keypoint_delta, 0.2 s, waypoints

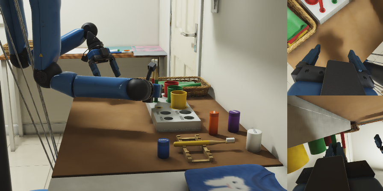R 49 364 1362, 32 26 91, -95 0 33, 14. L -152 341 1517, 40 82 -41, -71 0 -70, 94. Base. Camera 447, 0 27 96, 100 0 0

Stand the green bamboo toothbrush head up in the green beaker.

R500510500495500502506500498 L500500499501501501500500502 B500500501
